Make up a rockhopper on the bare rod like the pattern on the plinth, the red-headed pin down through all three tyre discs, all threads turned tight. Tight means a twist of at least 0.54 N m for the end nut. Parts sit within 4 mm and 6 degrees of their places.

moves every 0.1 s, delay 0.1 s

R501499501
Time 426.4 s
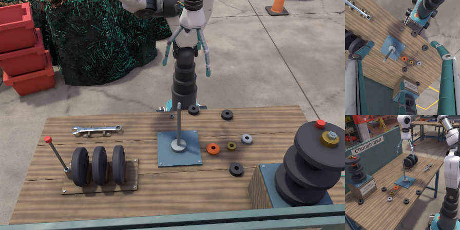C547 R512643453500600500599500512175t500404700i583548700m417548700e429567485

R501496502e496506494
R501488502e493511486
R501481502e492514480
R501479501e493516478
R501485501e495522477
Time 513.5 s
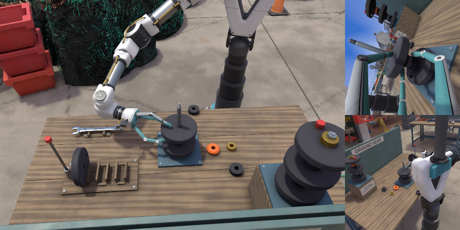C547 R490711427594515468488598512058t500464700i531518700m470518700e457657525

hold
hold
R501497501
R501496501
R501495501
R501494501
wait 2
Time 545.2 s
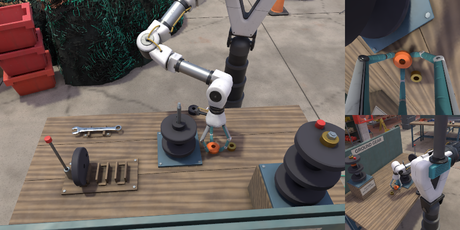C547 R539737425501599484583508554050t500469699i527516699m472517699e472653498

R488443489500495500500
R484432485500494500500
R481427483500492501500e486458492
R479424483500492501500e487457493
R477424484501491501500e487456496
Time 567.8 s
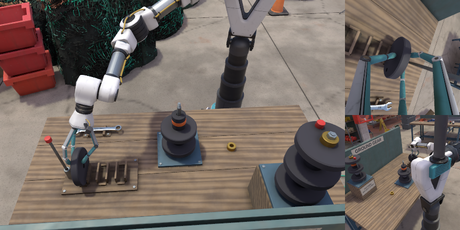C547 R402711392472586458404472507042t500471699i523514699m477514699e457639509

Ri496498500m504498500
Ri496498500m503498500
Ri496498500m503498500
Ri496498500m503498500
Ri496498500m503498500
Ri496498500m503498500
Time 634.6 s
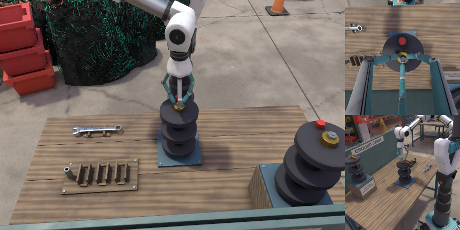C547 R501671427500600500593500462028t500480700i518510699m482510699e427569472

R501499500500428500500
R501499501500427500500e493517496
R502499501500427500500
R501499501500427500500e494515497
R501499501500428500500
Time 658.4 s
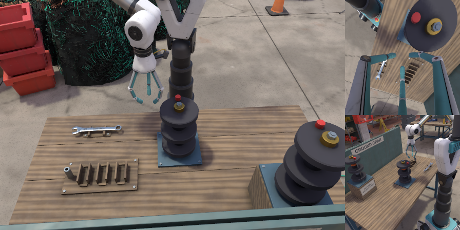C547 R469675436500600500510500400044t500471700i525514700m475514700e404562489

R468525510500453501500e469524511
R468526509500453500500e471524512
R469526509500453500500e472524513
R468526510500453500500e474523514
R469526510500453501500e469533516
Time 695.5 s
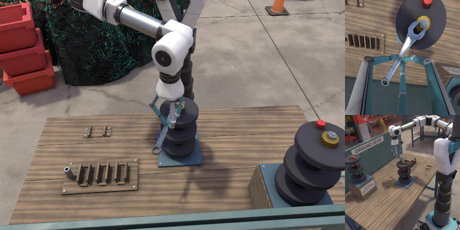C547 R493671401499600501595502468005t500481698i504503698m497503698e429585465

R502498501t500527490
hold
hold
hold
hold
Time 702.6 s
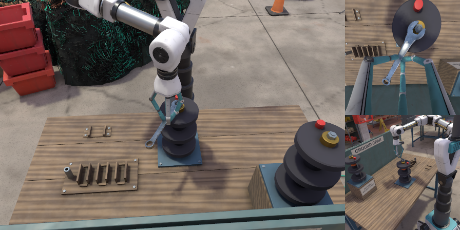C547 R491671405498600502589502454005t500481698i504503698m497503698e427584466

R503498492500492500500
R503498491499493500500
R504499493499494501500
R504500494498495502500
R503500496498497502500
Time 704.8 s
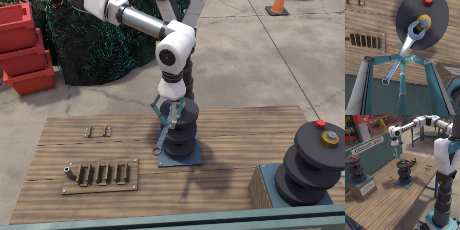C547 R493672401496600498595503468005t500481699i503503698m497503698e429585465

R502498501
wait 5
R501499501
R500499500
R501498499500500502500
R501498499501501504500
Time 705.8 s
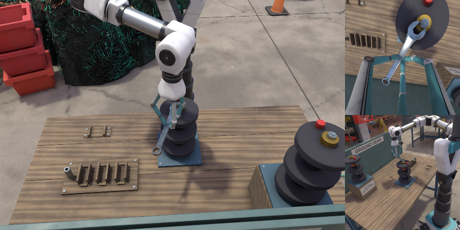C547 R493672401496600498595503468005t500481698i503503698m497503698e429586465

R503498499501501506500
R503498500502501507500
R504498500502500508500
R503498500502500508500
R504499500501500507500
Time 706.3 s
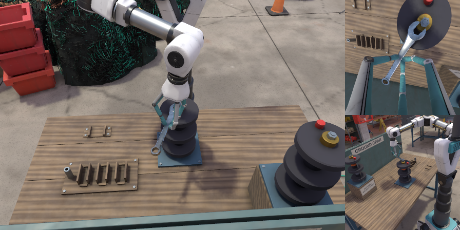C547 R493672401487599501594513467005t500481698i503503698m497503699e436585463

R503499500501500506500
R503499501501500504500
hold
R502499503500500501500
R502499503
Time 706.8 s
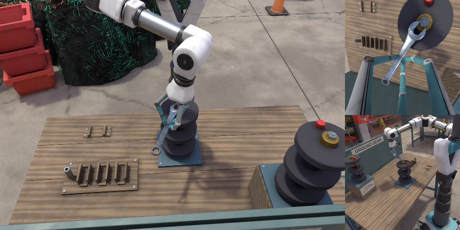C547 R493672401480598502593520468005t500481698i503503698m497503698e442585462

R502498503
R503498503
R503498503
R503499503
R503499503
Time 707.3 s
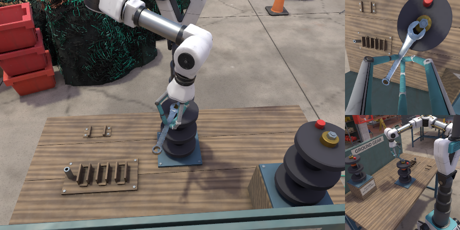C547 R494672402480598502593520468005t500481698i504503698m497503698e442585462

hold
R503498503
R503498503
R503498503
R503499503
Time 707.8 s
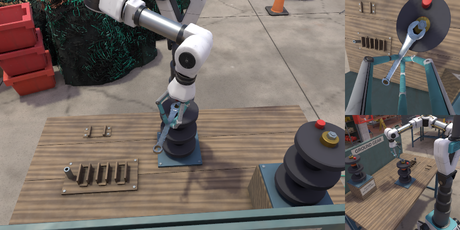C547 R494672402480598502593520468005t500481698i504503698m497503698e441585462

R503499503
R503498503
R503498504
R503498504
R503499504
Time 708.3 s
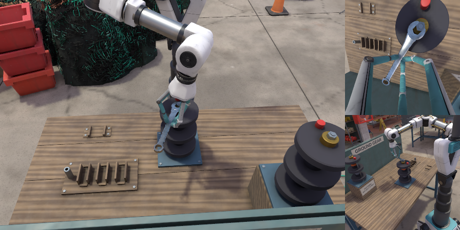C547 R495672403480598502593520468005t500481698i504503698m497503698e441585462

R503498504
R504498505
R504498505
R504499504
hold
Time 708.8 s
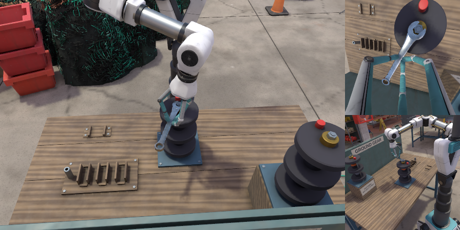C547 R496672405480598502593520468005t500481698i504503698m497503698e441584462

hold
hold
R500498502500503500500
R498498502500505500500
R497498502500506500500
R497498502500505500500e500498500
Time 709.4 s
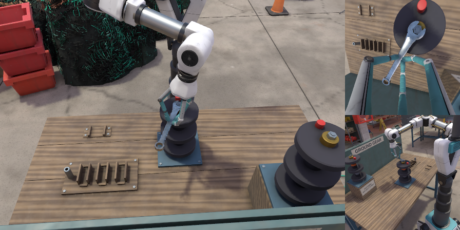C547 R496672405480598503592520465005t500482698i504503698m497503699e441584462

R498499502500504500500
hold
R499499502
hold
hold
R498499502500502501500
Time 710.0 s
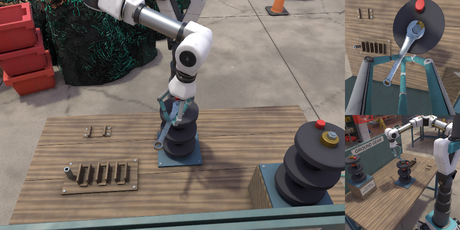C547 R495672405481598504590519461006t500482698i504504698m498504698e440583462

R497499503500503501500
hold
R497499503500502500500
hold
hold
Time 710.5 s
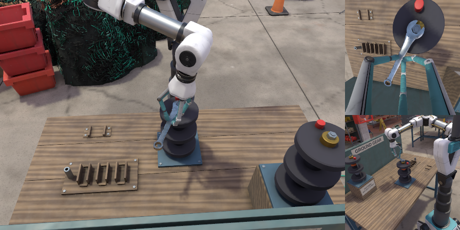C547 R495672405481598504589519459006t500483698i505504698m498505698e440583462

R500499502500499501500
R502499502500496501500
R503499502500494501500
R504499502500494500500
hold
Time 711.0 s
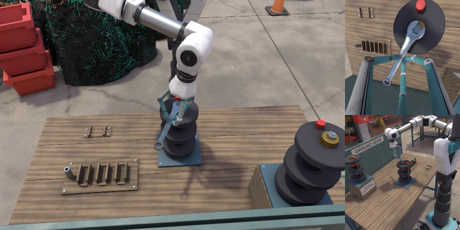C547 R495672405480598503591520463006t500482698i504504698m497504699e441583462

R503499501
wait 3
R501498500
R500498499
R498498497
R497499494
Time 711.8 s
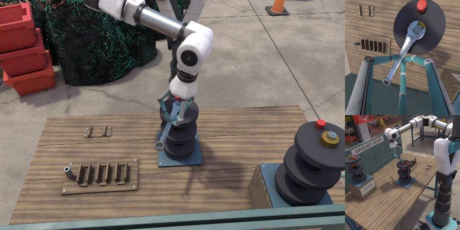C547 R496672405480598502592519465006t500482698i504504698m497504699e441584462

R495499491
R493498488
R490497486500499500500
R486496485500497500500
R477497491500493501500e489500502
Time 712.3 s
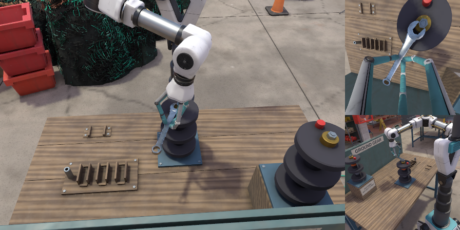C547 R493672401480598503592519466006t500482698i504504698m497504699e441585462

R468499499500488501500e474497507
R457503514500480501500e453495514
R449507526500474500500e437496521
R444514536500469500500e428499528
R442520541500466500500e426503534
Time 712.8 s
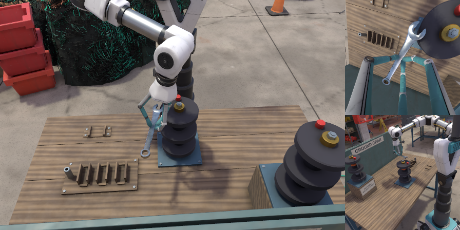C547 R475673403480598497598520491006t500482698i504504698m497504699e420584468

R443528542501465500500e430509537
R445534541501464500500e434514540
R448540539501464500500
R450544538501464500500
R451546537501465500500
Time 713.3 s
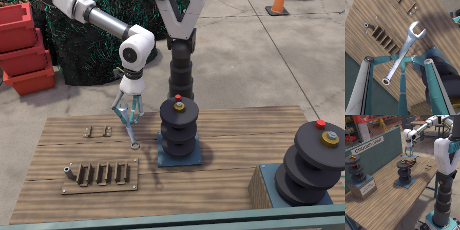C547 R453685418484598488591519537005t500482698i504504698m497504699e396588482

R450546537501465500500e452526550
R449545537500465500500e455524555
R449543538500464500500
R448541538500464500500e460534567
R447539539500465500500e464540572
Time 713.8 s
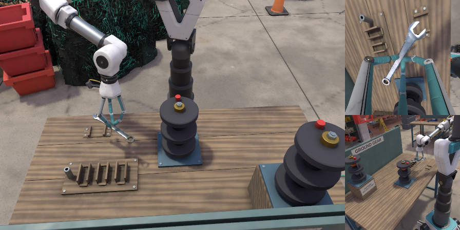C547 R431706433492598482559519578005t500482698i504504698m497504699e375599504

R446538538500466501500e470536573
R447536537499467501500e478530570
R455533532499471501500
R463532526500476500500
R476529517500483501500
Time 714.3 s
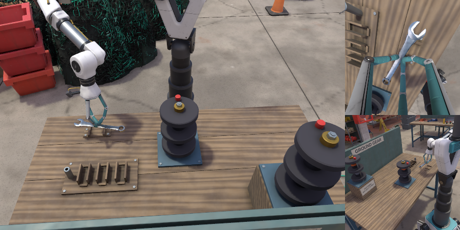C547 R407724450503598481511519598005t500482698i504504698m497504699e363614536

R486525510500490501500
R495519505
R499513502
R501508502
R501504501
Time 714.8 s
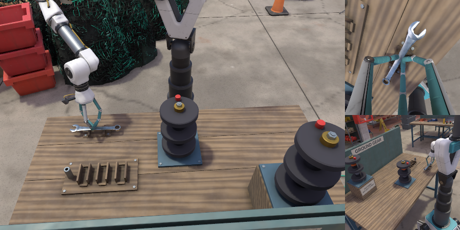C547 R401735454505598481499519598005t500482698i504504698m497504699e363617538

R501501501
hold
R502499500500499500500
hold
R501498501
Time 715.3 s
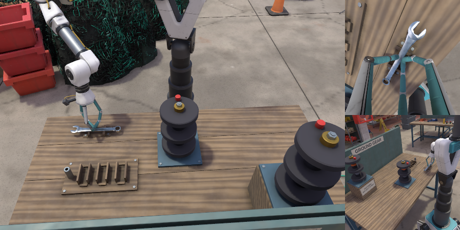C547 R401736454504598481498519598005t500482698i504504698m497504699e363617537

R501498501
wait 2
R501499501
R501500501t500525490i470481483m531480482
Rt500519493i480487489m521486488
Rt500506498i500498498m500498497
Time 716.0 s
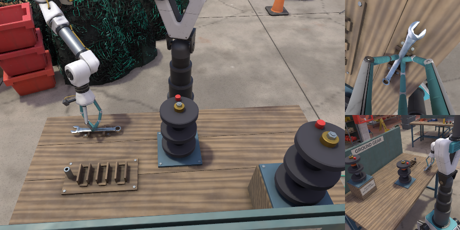C547 R401736454505598481498519598005t500482698i504503698m497503699e363617537

Rt500497501i514507502m486507501
Rt500496501i515507502m485507501
Rt500495501i514507502
Rt500497501i506503501
Ri505503501
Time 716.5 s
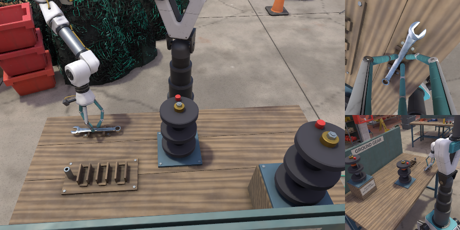C547 R401736454505598481498519598028t500478699i515509699m482510699e363617537

Ri505502501
R501498501t500501500i506503501
R501494501i507503502
R501487501
R501478501t500497500i508504502m497502500
R501465502t500492500i507504500m493504500
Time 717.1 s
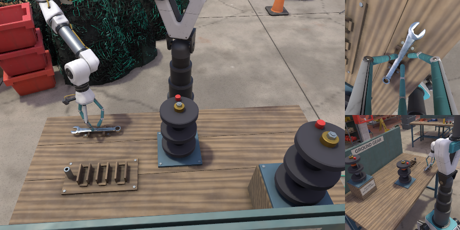C547 R401733454505598481498519598034t500478700i523513700m481511699e362616539

R501454504t500487500i509505499m488507500
R500446510t500484500i511507499m486508500
R500442517
R500442526
R500445532
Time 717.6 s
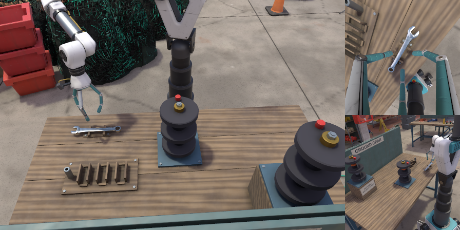C547 R401713458505598481498519598068t500460700i535520700m466520699e361611548

R500451533
R500459530
R500470523
R501480516
R501489508
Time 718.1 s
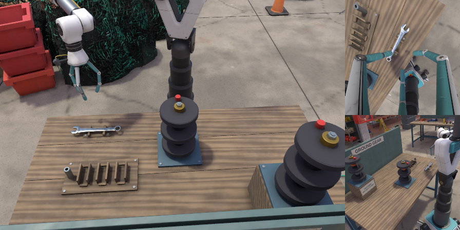C547 R400694471505598481498519598069t500459700i536521700m465520699e362609568

hold
hold
hold
hold
hold
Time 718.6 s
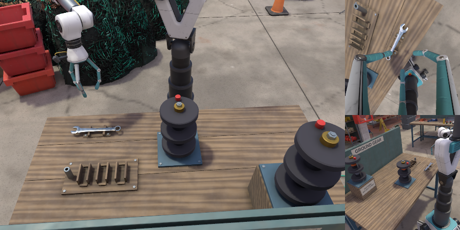C547 R400693471505598481498519598069t500459700i536521700m465520699e362609569

hold
hold
hold
hold
hold
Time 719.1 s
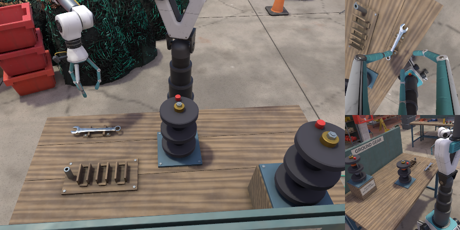C547 R400693471505598481498519598069t500459700i536521700m465520699e362609568

done
